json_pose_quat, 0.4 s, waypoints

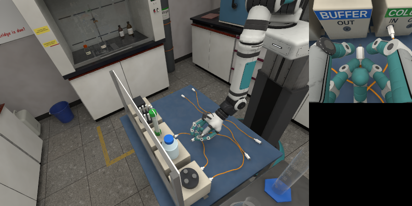R 602 265 83, 79 10 -61, -39 -69 -62, 24, tips 0 -28 146, 27 -9 147, 5 9 147, 12 -17 93, -10 -1 147. Base. Camera 799 718 775, -4 -75 -66, -96 20 -18
{"arm": {"position": [0.602, 0.265, 0.083], "rotation": [0.214, -0.832, 0.333, -0.388], "gripper": 0.024, "thumb": [0.000, -0.028, 0.146], "index": [0.027, -0.009, 0.147], "middle": [0.005, 0.009, 0.147], "ring": [0.012, -0.017, 0.093], "little": [-0.010, -0.001, 0.147]}, "base": [0.000, 0.000, 0.000]}

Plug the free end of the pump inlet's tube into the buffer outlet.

{"arm": {"position": [0.635, 0.295, 0.062], "rotation": [0.257, -0.833, 0.304, -0.385], "gripper": 0.020, "middle": [0.000, 0.005, 0.144], "little": [-0.004, 0.002, 0.144]}}
